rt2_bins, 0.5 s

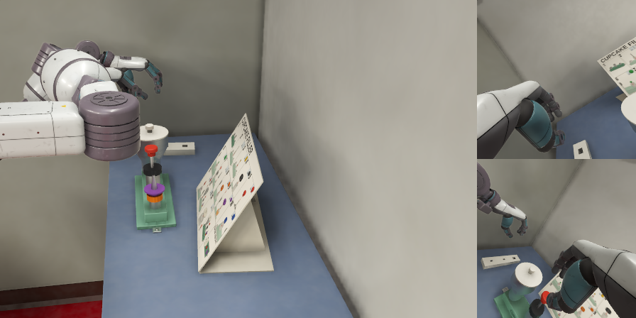R 567 266 336, 32 12 -94, 88 32 34, 44, tips 21 26 154, 34 90 155, 9 90 154. L 707 567 268, 46 -4 -89, -88 8 -46, 29, tips 22 -33 153, 34 -83 154, 9 -83 154. Base. Camera 442 -1226 914, 29 84 -45, 95 -31 3

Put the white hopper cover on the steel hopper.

1 128 128 128 128 128 128 161 128 128 128 128 128 128 128 128 128 128 128 128 128 128 128 193 128 128 128 128 128 128 128 128 128 128 128 128
